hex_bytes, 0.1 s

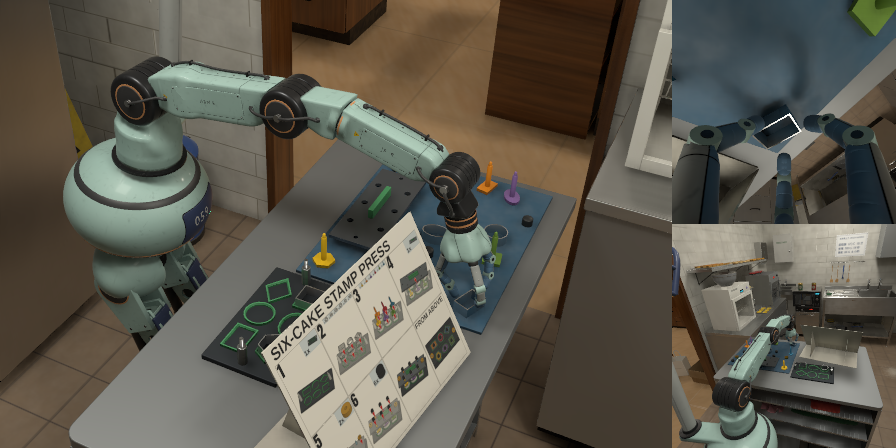R 285 1165 1310, 22 97 -13, 92 -25 -29, 52, tips 0 -34 146, 29 17 146, -30 17 146. Base. Camera 1211, 1 61 79, 100 -2 0

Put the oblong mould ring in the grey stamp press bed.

80A7F7837800800800A20800800800800800800800800800800800800
